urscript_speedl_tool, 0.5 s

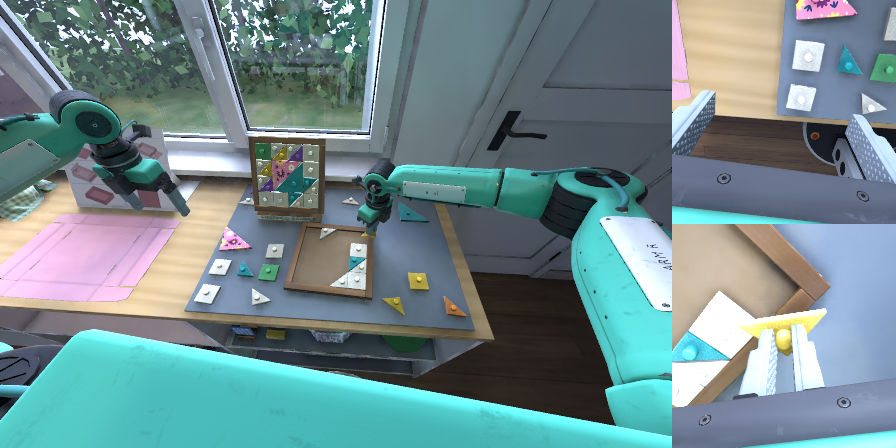R 117 565 468, 1 100 0, 70 -1 72, 13. L -413 373 377, 0 100 -1, 99 0 -15, 110. Base. Head 9 49. Camera 1402, 0 75 66, 100 0 0

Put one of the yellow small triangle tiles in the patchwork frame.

speedl(in_tool([0.167, -0.145, 0.014, 0.00, 0.00, 0.20]), a=5) # right
rq_move(236) # right
speedl(in_tool([0.000, 0.000, 0.000, 0.00, 0.00, 0.00]), a=5) # left
rq_move(0) # left
set_base([0.000, 0.000, 0.000])
set_head([0.00, 0.00])
